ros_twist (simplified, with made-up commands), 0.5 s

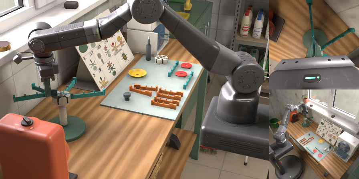R 719 246 178, 1 0 -100, 66 -75 1, 5. Base. Camera 2 1255 859, 31 -82 -49, -94 -35 1

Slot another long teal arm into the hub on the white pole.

twist: {linear: {x: 0.001, y: -0.001, z: -0.025}, angular: {x: 0.00, y: 0.00, z: 0.00}}
gripper: {position: 0.000}
cmd_vel: {linear: {x: 0.000, y: 0.000}, angular: {z: 0.000}}
